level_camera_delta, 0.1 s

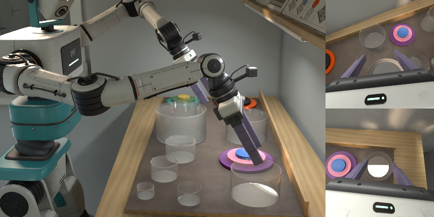R 235 460 1003, 47 88 -8, -18 0 -98, 90. L 149 428 1416, 52 84 -17, -30 0 -95, 108. Base. Camera 603, -1 32 95, 100 2 0

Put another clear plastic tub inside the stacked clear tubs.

R500500500 L551497495500498500500 B500500500
